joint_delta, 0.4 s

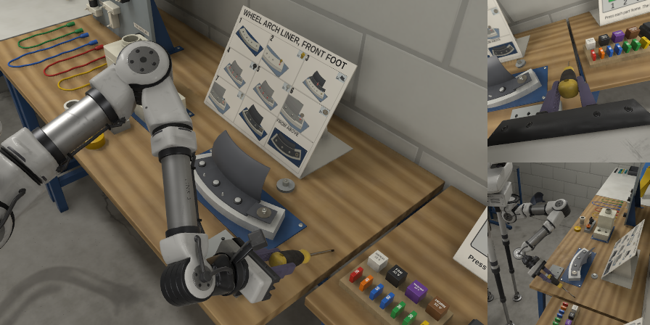R joints 12 109 113 134 141 97 51, 518 -400 94, 80 -35 -50, -40 -91 -1, 32. Torso joints 647. Base. Camera 1 -598 814, 67 35 -66, 46 -89 0

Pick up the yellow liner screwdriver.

R500500499500500500500490 T505 B500500500
